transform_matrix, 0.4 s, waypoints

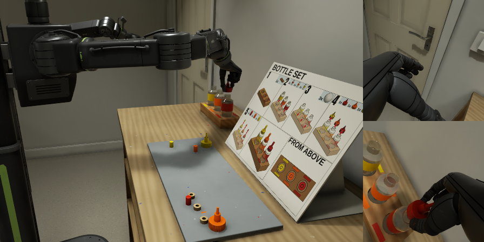R 662 -157 145, 0 -1 -100, 97 26 0, 16, tips 13 20 105, 13 59 105, 6 37 53, -9 36 47, -18 35 43. L 523 332 253, 55 -57 -61, -72 -70 0, 81, tips 13 10 103, 18 -89 104, 3 -90 105, -11 -90 102, -24 -88 86. Base. Camera 3 -1088 406, 42 85 -33, 89 -45 0
right matrix: -0.260 0.966 -0.001 0.662 0.965 0.260 -0.009 -0.157 -0.009 -0.004 -1.000 0.145; gripper: 0.016; thumb: 0.013 0.020 0.105; index: 0.013 0.059 0.105; middle: 0.006 0.037 0.053; ring: -0.009 0.036 0.047; little: -0.018 0.035 0.043
left matrix: 0.427 -0.718 0.549 0.523 -0.441 -0.696 -0.567 0.332 0.789 0.000 -0.614 0.253; gripper: 0.081; thumb: 0.013 0.010 0.103; index: 0.018 -0.089 0.104; middle: 0.003 -0.090 0.105; ring: -0.011 -0.090 0.102; little: -0.024 -0.088 0.086
base: 0.000 0.000 0.000

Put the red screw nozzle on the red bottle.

right matrix: -0.261 0.965 0.001 0.662 0.965 0.261 -0.002 -0.157 -0.002 0.000 -1.000 0.142; gripper: 0.001; thumb: 0.014 0.033 0.102; index: 0.015 0.047 0.102; ring: -0.009 0.035 0.047
left matrix: 0.427 -0.718 0.550 0.522 -0.442 -0.696 -0.567 0.331 0.789 -0.001 -0.614 0.254
